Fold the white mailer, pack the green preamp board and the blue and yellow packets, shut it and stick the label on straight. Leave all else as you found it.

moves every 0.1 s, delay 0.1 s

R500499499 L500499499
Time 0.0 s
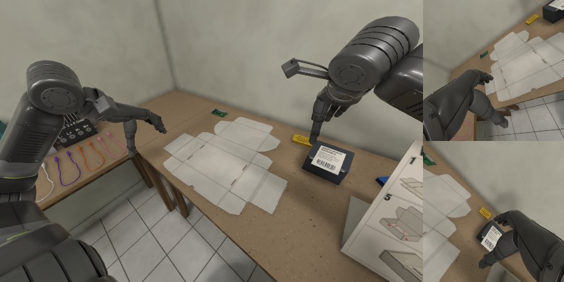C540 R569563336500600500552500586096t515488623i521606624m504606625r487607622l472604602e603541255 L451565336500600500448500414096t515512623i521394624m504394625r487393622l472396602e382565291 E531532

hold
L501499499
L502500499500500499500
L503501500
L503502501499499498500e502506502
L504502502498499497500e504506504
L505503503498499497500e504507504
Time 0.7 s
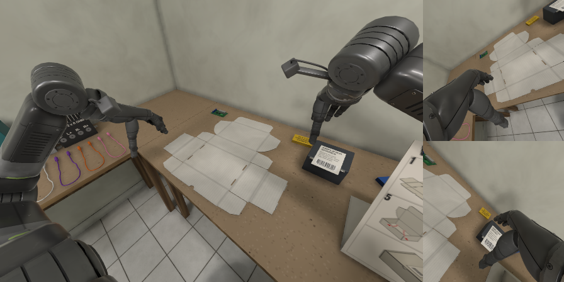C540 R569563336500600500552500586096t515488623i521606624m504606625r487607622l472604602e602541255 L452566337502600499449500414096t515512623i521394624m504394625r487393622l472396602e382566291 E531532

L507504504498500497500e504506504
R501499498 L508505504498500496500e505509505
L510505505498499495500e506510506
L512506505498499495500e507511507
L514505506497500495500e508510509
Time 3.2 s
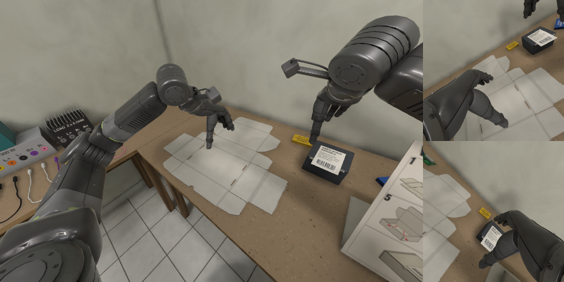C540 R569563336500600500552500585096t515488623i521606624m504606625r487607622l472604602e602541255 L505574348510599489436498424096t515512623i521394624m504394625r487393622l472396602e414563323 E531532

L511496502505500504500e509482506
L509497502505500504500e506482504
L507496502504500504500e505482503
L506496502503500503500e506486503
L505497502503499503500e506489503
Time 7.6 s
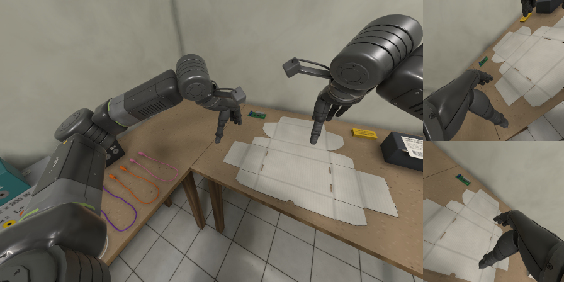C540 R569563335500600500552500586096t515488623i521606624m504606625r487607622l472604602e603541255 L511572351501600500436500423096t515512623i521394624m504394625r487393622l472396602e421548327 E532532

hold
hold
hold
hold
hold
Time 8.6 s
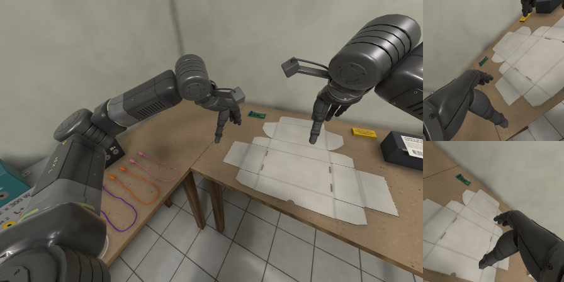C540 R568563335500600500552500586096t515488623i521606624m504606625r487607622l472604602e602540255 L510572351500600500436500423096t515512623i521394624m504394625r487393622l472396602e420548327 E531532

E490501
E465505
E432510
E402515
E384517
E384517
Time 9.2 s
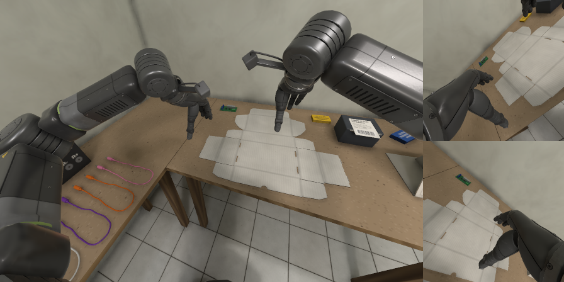C543 R542562348500600500531500595096t515488623i521606624m504606625r487607622l472604602e593539277 L482571350500600500456500410096t515512623i521394624m504394625r487393622l472396602e399547305 E518534

E402514
E435510
hold
hold
hold
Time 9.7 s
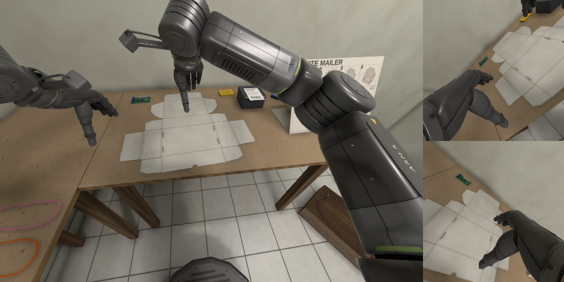C548 R484560354500600500485500599096t515488623i521606624m504606625r487607622l472604602e561538314 L429569329500600500501500400096t515512623i521394624m504394625r487393622l472396602e375545252 E491538

hold
hold
hold
R511513514499499500500 L504510517499498500500
R520527530 L507521536499496500500
R527537540498499500500 L510529547498495500500
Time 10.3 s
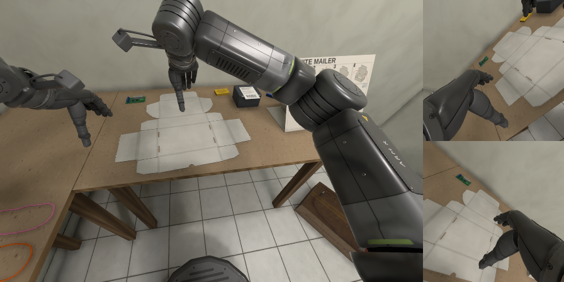C548 R483561355500600500483500599096t515488623i521606624m504606625r487607622l472604602e561539315 L428570330500600500503500400096t515512623i521394624m504394625r487393622l472396602e376546252 E490538

R527537540498498500500 L510529548498494500500
R526535538499498500500 L509528546499494500500
R525534536499498500500 L508527544499494500500e526508532
R525534536499498500500 L508527544499495500500e528507531
R526535537499498500500 L508528546499495500500
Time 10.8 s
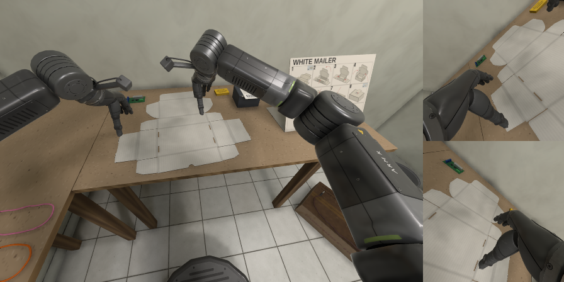C548 R495580374501600496480504598096t515488623i521606624m504606625r487607622l472604602e568549314 L432585353501600496512496401096t515512623i521394624m504394625r487393622l472396602e387551268 E490538

R525536538499499500500 L508529546499495501500
R524536537499499500500 L508529545500494501500
R522537533499499500500 L507531539500495500500
R518537527500499500500 L506533531500496500500
R510537516500499500500e489512498 L503533517
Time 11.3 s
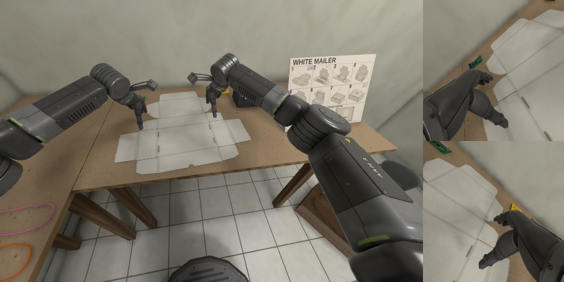C548 R508598393501600493478507597096t515488623i521606624m504606625r487607622l472604602e566557314 L436600375502600493521493403096t515512623i521394624m504394625r487393622l472396602e404556283 E490538

R504534506 L501530506
R501525499 L500523500
R500516498 L500515499
R501509498 L500509498
hold
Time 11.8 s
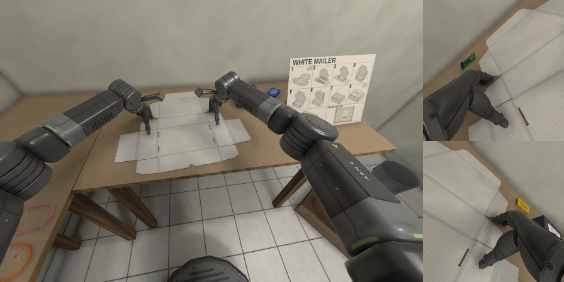C548 R510612398501600494477506597096t515488623i521606624m504607625r487607622l472604602e563563314 L436612380501600494523494403096t515512623i521394624m504394625r487393622l472396602e410562286 E490538

hold
hold
L500507499
R501505496m500501502 L501505497m501499502
R503502493 L502503494e498497500
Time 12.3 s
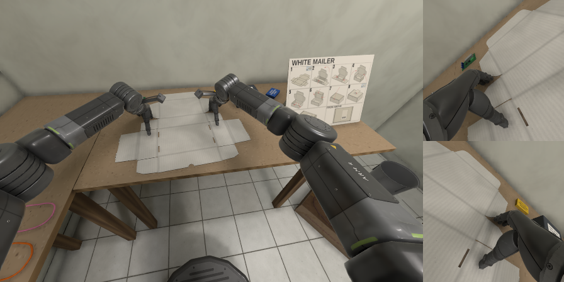C547 R510613399501600496477504597096t515488623i521606624m504606624r487607622l472604602e563563315 L436613381501600496523496403096t515512623i521394624m504395624r487393622l472396602e410563287 E490538

R506500485497501499500 L504501489m501499502
R509500475497502499500 L506501482497502499500
R512500467498503500500m500494502 L510500475497503499500
R513501463498504500500m500493501 L512500470497504499500m501507502
R513501463498504500500m500493501 L513500469498505499500m501508502
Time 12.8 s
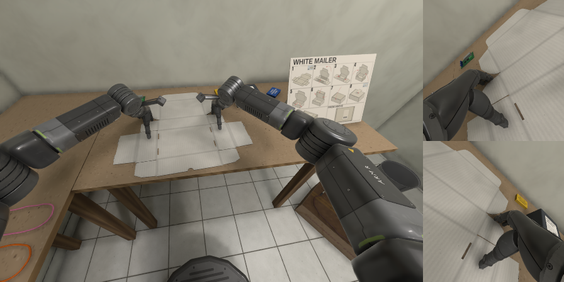C548 R513612388501600495479505598096t515488623i521606624m504611625r487607622l472604602e574564312 L439612373501600495521495402096t515512623i521394624m504388625r487393622l472396602e405561283 E490538

R512501464497504499500m500493501 L512501469498505499500m501508501
R512501465497504499500m500494501e525500491 L512501469498505500500m501508501
R512501465498504500500i500499500m500494501 L512501469498504500500
R513501465498504500500m500493501 L511501471498504500500m500506500e489499491
R513501465498504500500 L510502473498504499500m500505500e490499492
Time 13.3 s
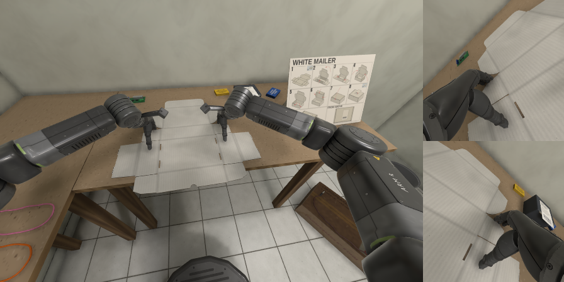C548 R519612372500600495486505599096t515488623i521605624m504607625r487607622l472604602e588566308 L445612359500600495513495401096t515512623i521394624m505394626r487393622l472396602e397563277 E490538

R511501467498503499500 L508499477
R509501470498503499500i500501500 L505495483
R506496478 L503489490498501500500
R503486488m500496501 L501482497499501500500m500499500
R501477497m500498500 L500479500m499496500
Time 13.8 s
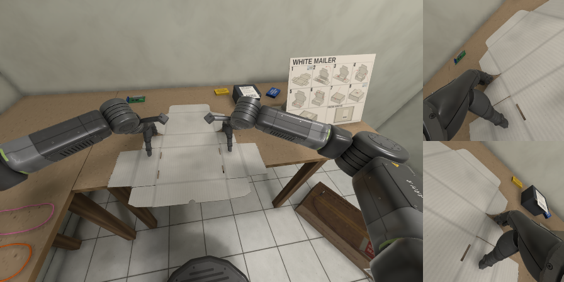C548 R523611359501600494490506599096t515488623i521606624m504603626r487607622l472604602e597567303 L448610351501600493510493401096t515512623i521394624m505398626r487393622l472396602e393562274 E490538

R500472501m500503499 L500478501
R499479501m500504499 L500483500
R500488500 L500491500
Rm500502500
hold
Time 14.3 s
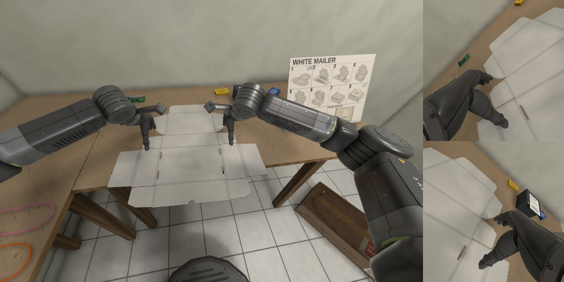C548 R523602359501600493490507599096t515488623i521606624m504605625r487607622l472604602e597563304 L448603352501600493510493401096t515512623i521394624m504394626r487393622l472396602e393558275 E490538

hold
hold
hold
R500499499 L499499499
R500498499
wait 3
R500500499 L500500499
Re500496499
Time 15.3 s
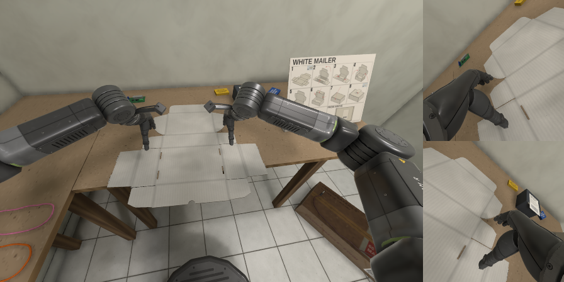C548 R523602359501600493490507599096t515488623i521606624m504606625r487607622l472604602e597563304 L447602352501600493510493401096t515512623i521394624m504394626r487393622l472396602e393558274 E490538

R500501499e499493498 L500500499e502495499
Re499491496 L500500499e503491497
Re498491495 L500501499e504490496
Re497488494 Le506489496
Re497487493 Le507488496
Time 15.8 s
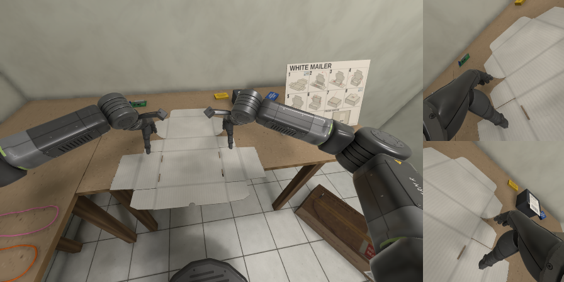C547 R523607362501600493490507599096t515488623i521606624m504606625r487607622l472604602e596564306 L447607354501600493510493401096t515512623i521394624m504394626r487393622l472396602e393560276 E490538

Re496486493 L500500499e507487495
Re496486493 Le507487495
R500499499e496487494 L500499499e506487496
R500499499e497488494 Le506488497
R500499499e497490496 Le505490497
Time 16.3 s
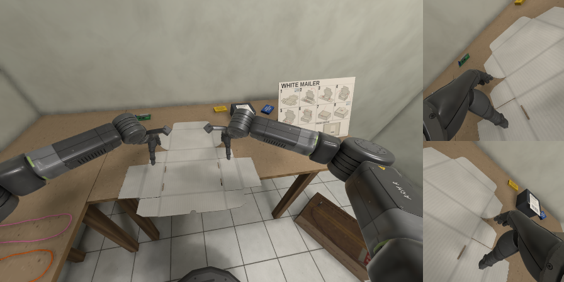C544 R521620368501600493490507599096t515488623i521606624m504606625r487607622l472604602e594569309 L445620361501600493510493401096t515512623i521394624m504394626r487393622l472396602e395566280 E490538

Re497492497 L500498499e504493498
R500498499 Le502497498
R500498499
hold
hold
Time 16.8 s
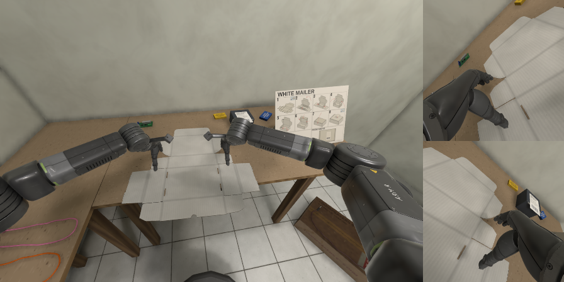C542 R521626371501600493490507599096t515488623i521606624m504606625r487607622l472604602e592572310 L445626363501600493510493401096t515512623i521394624m504394626r487393622l472396602e396569281 E490538

hold
hold
hold
Rt509505502i500504499m500501500
Rt540530500i502515493m500511498r500505499l500501499
Rt558560485i504525486m500526493r498515494l497504497
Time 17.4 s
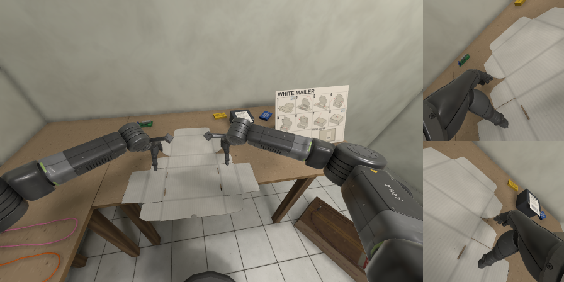C542 R521625371501600493490507599096t521491624i521608623m504607625r487607622l472604602e592571310 L445626363501600493510493401096t515512623i521394624m504394626r487393622l472396602e396568281 E490538

Rt547583465i505529479m500536484r497523488l493512491
Rt505586453i504523480m500530483r496526484l490517485
Rt483558465m500518487r497517488l491516485
Rm500510491r498514488l494509490
Rt488510495r499508492
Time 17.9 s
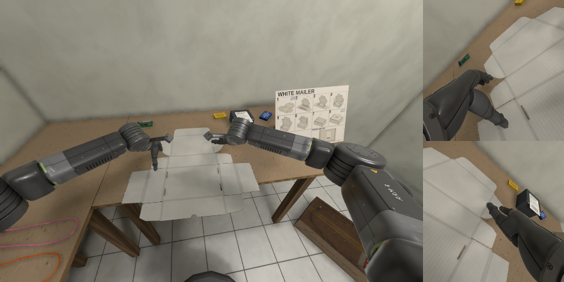C542 R521625371501600493490507599032t564598578i526640602m504649606r483638605l462620589e592571310 L445626363501600493510493401096t515512623i521394624m504394626r487393622l472396602e396568281 E490538

Rt494504498i500503496 Lt500499500i500501500r500501500l500501500
R500503485504494502500l500501499 L495496504499492494500t500494501i500506501m500506499r500507500l500505503
R500509465510487504500t499500500 L488492510497480486500t500488501i500511501m500511499r500512500l500508504
R501514450513482506500t499501500 L482488514495472481500t500485501i500514501m500512500r500512500
R500514446514480506500t498501500l500501498 L482488514494471479500t500487500i500512500m500513500r500512500l501507503
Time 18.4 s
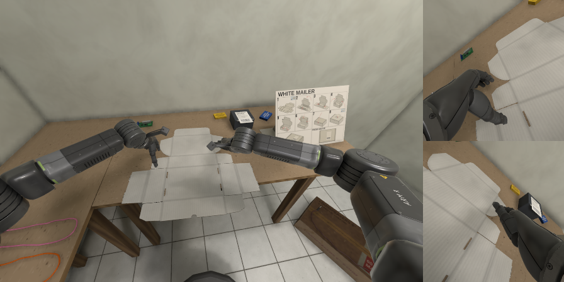C542 R521628363498600501479498598028t556603575i526640601m504653602r482645598l460623585e598573306 L442624366514599491526488404085t515503624i521404625m504403625r488403622l472402606e396569281 E490538

R500514446514479506500t499500500 L481488514494470479500t500488500i500511500m500513500r500512500l501507503e502499502
R499515447514480507500 L481489514494470479500t500494500i500511500m500512500r500512500l500511503e502499502
R499516450513481507500t501500500l499501499 L481488515495470479500t500494500i500505500m500505500r500505500e503499502
R499517453513482506500 L482490514495471479500t500499500i501500500r500504500
R499520462512485506500 L483490513495470479500t500488500i500504500m500502500l500503499
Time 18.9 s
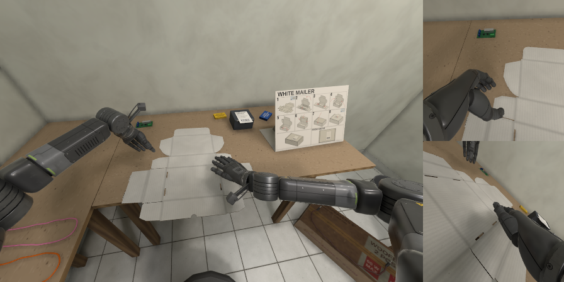C542 R520636338483596522449472581028t556604574i526640601m504653602r482645598l460623586e615580290 L434618374552585499561462430055t515489624i521419625m504418625r488418622l472415610e397569282 E490538

R499525471511488506500l500501498 L483490512495470480500t500498500i500502500l500501499
R499527484509493505500e504519480 L483490513494471480500t500492500i500505500m500503500l500502500
R499527493506497504500e498520486 L483490513494471479500t500503500i500500499m500501500
R498522501506499504500l500501499e495520489 L484490512495471479500i500499500
R499517503507500503500 L484489512495470480500
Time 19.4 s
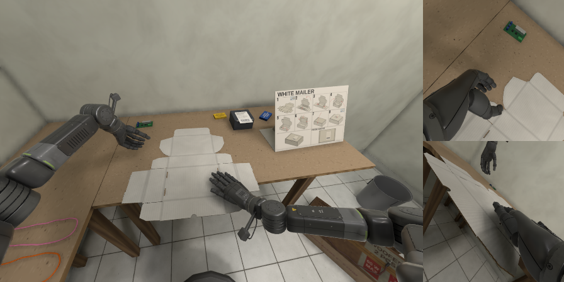C542 R519648328471590534441455567028t556604574i526640601m504653602r482645598l460622587e620589277 L427613382574563525568433470047t515483624i521422625m504421625r488420622l472418609e399570283 E490538

R499512503509500502500l500502498 L485491512495470479500
R499508503510500502500l500502498 L487493512495470479500
R500505503510500502500 L491502513495472480500
R500504503509500501500 L496513514495474482500
R500505503509500501500 L504527512496482487500
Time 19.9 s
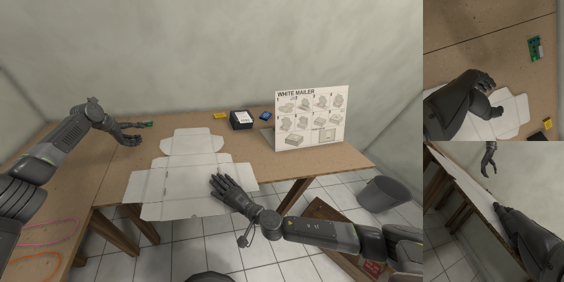C542 R518653331467582547443443559028t556604574i526640601m504653602r482645598l460624584e618597271 L421610390571540558545411507050t515486624i521420625m504421625r488420622l472418610e401571285 E490538

R500505504510500501500l500499501 L511535509
R500503502507501500500 L511528505500498499500
R500502501504501500500i501503496l500499501 L506513502
Rt501500500
Ri501502496
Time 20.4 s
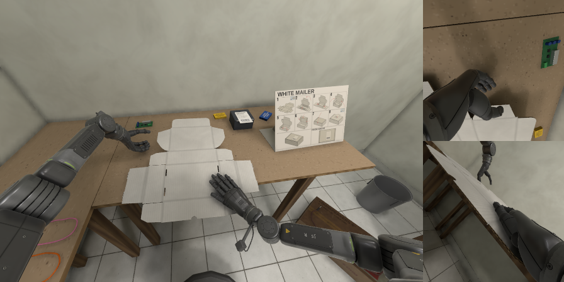C542 R518654332466576556444436553028t556604574i527642599m504653602r482645598l460623585e616602267 L424622394567536565536408514050t515486624i521420625m504421625r488420622l472418610e408576288 E490538

Rt501499500i501502496 L500499499
Rt499500500i501502495 L504501501e501497502
Ri500502495 L517505506e512498507
Ri500501497 L530508511e524498513
R500499499t499500501i500500501 L536507514e531498515
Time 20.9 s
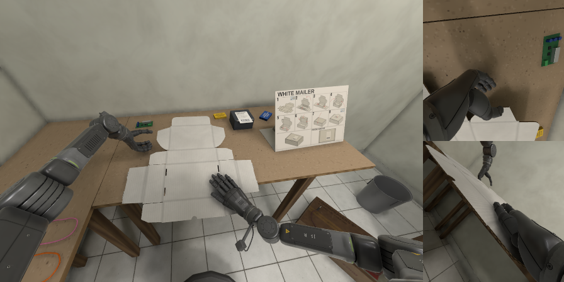C542 R518655333467576556444436553029t555604574i527644595m504653602r482645598l460623585e616603267 L428624396567536565536408514050t515486624i521420625m504421625r488420622l472418610e410576289 E490538

Ri499498504 L535502514e532495515
Ri500499502 L533497513
R500499499499500499500t501499500 L529494511502500500500
R500501497495500499500 L518493503505501499500
R500501496491500499500 L505492496509502498500
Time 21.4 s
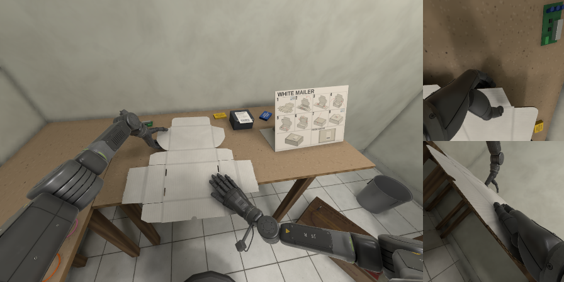C542 R518655332467577555444437554029t554604574i527644597m504653602r482645598l460623585e615602267 L444624402567535566536408513050t515486624i521420625m504421625r488420622l472418610e425574296 E490538

R500502495489500499500t501500501 L498492491511502497500
R500503494488500498500t502499501 L499492491511503497500
R501505494487500498500t500500501i499499501r500499501 L501492491511503497500
R501506495488500498500t501499500i499498502l500499501 L501489491512505499500
R501507497492500498500t502499501m501497504 L501482489511511506500
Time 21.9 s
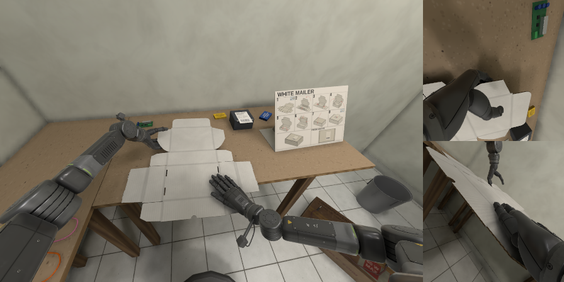C542 R518654330467585540443448564031t555604574i527645594m504656599r482647595l460624583e617598271 L445620399571520567533406494050t515486624i521420625m504421625r488420622l473418609e412582288 E490538

R501507498i500498503m501496505r500496504 L502474488511517513500l500500499
Rr500496505l500497503 L502469486511520516500e480487493
Ri500497504m501494507l500497504 L502470484511521516500i500501500l500501500e480486492
R501508499496500497500t502499501i500496505r500496505l500497504 L502472481511521516500
Rm500493508r500494506l500496504 L503474480511520517500
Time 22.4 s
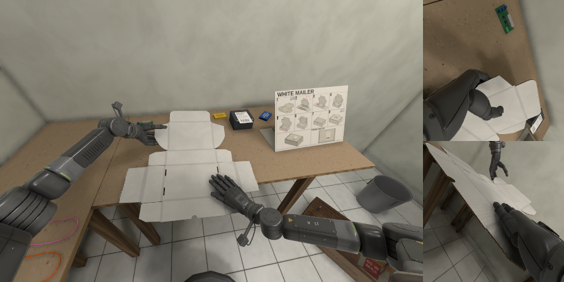C542 R518654329467586539443449564032t555604574i527646594m505656598r482647594l460624583e618597272 L446608392584526548546419464051t515486624i521420626m504420625r488420622l472417609e402580283 E490538

Rt503498501i499495506r500494507l500496504 L503475477512520517500
Rm500493508r500494507 L503477475512520517500l501501500
Rt501499501i499495506m500492508 L503478473511521516500i500502500
Ri499495506m500492508r500494507l500497504 L503480471511521517500r500501500
Ri499495506m500492508 L503482469511520516500m501502500
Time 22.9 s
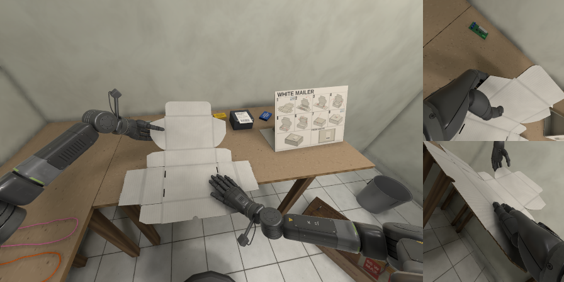C542 R518654330466586539443449564031t556604575i527645595m505655600r483646596l460623585e618597272 L448597379586544525548444433051t515486624i521420626m504420625r488419622l473418609e393575277 E490538

Ri499495506r500494506 L503485467511520516500
Rm500492508l500498502 L504487465511520517500i499501499e481489482
Ri499495506m500493508 L504490464511520517500
Ri499495505 L504492462511521516500
Rt499500500i499494506m499493507 L503494466510519514500i501499501m499501500r500502500
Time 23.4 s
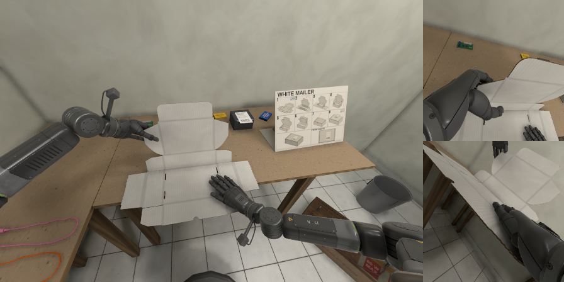C542 R518654330467586538442449564029t557603575i527643598m505653602r483645597l460622586e618597272 L450592361576565507533472410050t515486624i520422625m505421625r487419622l473418609e384571268 E490538

L502497480506511509500i501499501
Ri499496503m499494507r499495505
Rl501499501 L500499500r500502499
Rt499500500i499497503 Lm500502499
Rt501500500i499495504m499495506 L500499500t500501500i500499500m500501499r500500499l499498500
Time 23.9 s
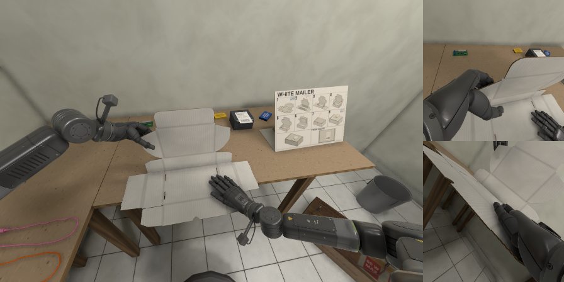C542 R518654330467586538442450564028t555604574i527642597m505653603r483644598l460622586e618596273 L450591353569572503523482404050t515486624i521420626m504420626r487420621l473419609e380570263 E490538

Ri499495505 L500500492502504503500t500507500i500494500m500494500r500493500l499493500
L501502481505509507500t500512500i500488500m500487500r500489500l500488499
Ri499496504m498495505r500495505 L502503474507513510500t500516500i500484500m501481500r501483500l500487497
Ri499496505m498494505 L502504471507514512500t500514500i500485499m501480498r500485500l500490496
Rt500499501m498496504r500497504 L502507473507514512500i499489499r500491500
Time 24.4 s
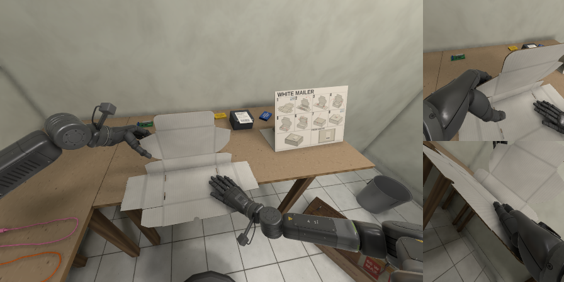C542 R518654330467587538442450564027t556604574i527642598m505652604r482643599l460622586e618596273 L450592346561579500511491401081t515500625i521404626m504403625r488405621l472404607e378569260 E490538

Rl500501499 L502510474508514512500i499495499m500498500r500498500
Ri499498502m499497503 L503512475507514511500m499505501
Rt501499501i499499502m498497502 L503514475507514511500i500502500
Rt500499501i499499501m498497502 L504519472506514512500i500503501e493497485
Rm498497501 L505525468505513513500i500504501m500503501
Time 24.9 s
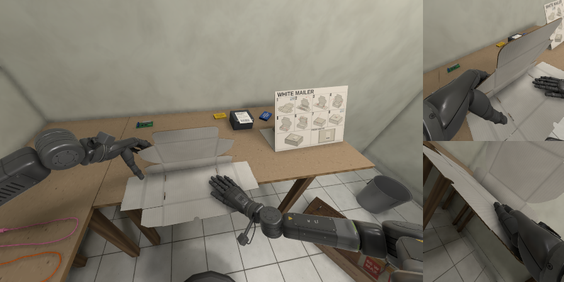C542 R518654330467587538442450564027t554604574i527642598m505652604r482643600l460622586e618596273 L450598332544590499488504401094t515506625i521396624m504399625r488400621l473404607e374569252 E490538

Rm498499500r500498502 L507532465503510513500i500505502
Ri499499501m498499499 L508538465500507512500i500505501
Rt502499501m498499499r499498502 L508539470498504511500i500504501m500502500
Rt503499502m498497501 L506537478498502509500i500503501m500501500
L502513494499500503500m500499500
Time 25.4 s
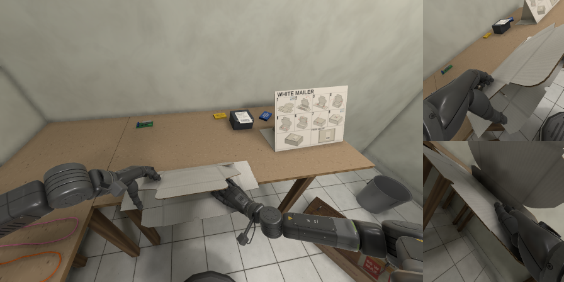C542 R518654330467587537442451565029t553605574i527644596m503653600r483645597l460623585e618596274 L453615316524597497474503404090t515506625i521401626m504402625r488400621l473404607e372571246 E490538

Rt503498502l499500501 L496483511500499496500
Ri500498503m500498502 L491462526501499492500i501501500
Rm501498503 L489457533502499491500
Rt503498502r500496504l500500499 L489461538502499492500i500501499
Ri500499502l500499500 L489467542501499495500e505491519
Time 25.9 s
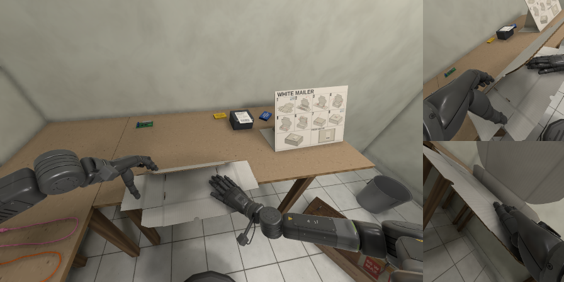C542 R518654329467587537442450565029t556604574i526644596m503653600r482646597l460624584e618596273 L450604324532595499475507403090t515506625i521402626m504400626r488400621l473404606e372569246 E490538

Rt503497502i500498502m501498504 L486475546500500497500e508493524
Rt501498502i500497503l500499502 L484482548i500499500e511495527
Ri500497503m501496505l500500501 L478491546
Rt501499502i499498502m501497504r499496504l500499501 L472497543
Ri499499501 L462502534
